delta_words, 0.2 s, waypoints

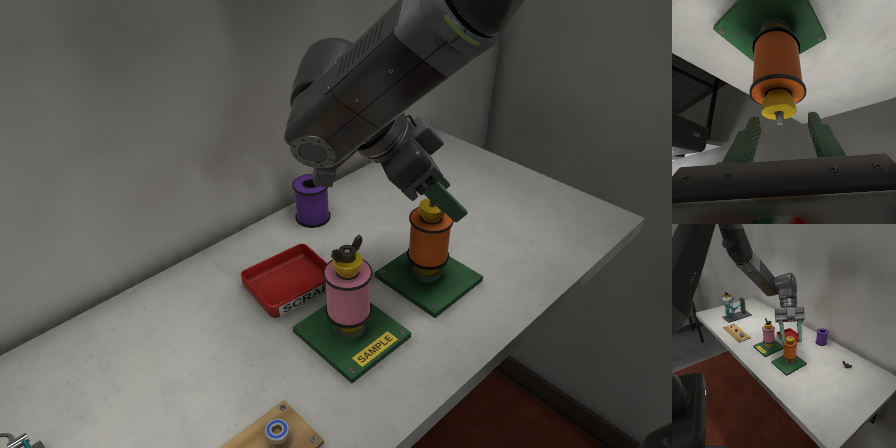R 130 417 597, 64 76 12, -18 0 98, 54. Base. Camera 552, -2 61 79, 100 3 0

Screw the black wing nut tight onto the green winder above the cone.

R right 35 down 20 away 18 tipnear 2 ccw 5 tipleft 7 B500500500
